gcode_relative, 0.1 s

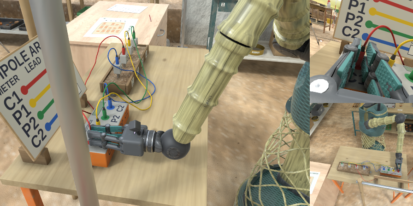R 831 -420 88, 62 -79 -1, -79 -62 -1, 13. Camera 1107 128 606, -56 -61 -56, -74 68 0

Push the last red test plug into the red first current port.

G91 G1 X0.0 Y0.0 Z0.0 A0.0 B0.0 C0.0 S45.0
